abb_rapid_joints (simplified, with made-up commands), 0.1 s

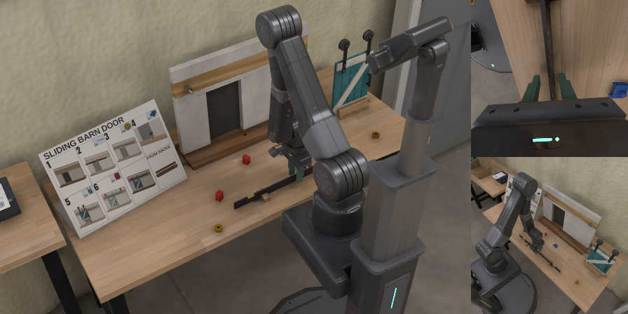R joints -3 53 121 -2 6 91, 370 -48 35, 0 0 -100, 100 8 0, 35. Torso joints 485. Base. Camera -846 713 1430, 68 -30 -67, -44 -90 -4
MoveAbsJ [-3.3,53.4,120.7,-1.8,5.7,90.8], v10, fine, tool0;
g_MoveTo 34.6;
Set_torso [484.7];
Set_base [0.0,0.0,0.0];

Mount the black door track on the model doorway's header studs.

MoveAbsJ [-3.2,53.3,120.6,-1.8,5.8,90.6], v10, fine, tool0;
g_MoveTo 4.1;
Set_base [0.0,-0.1,0.0];
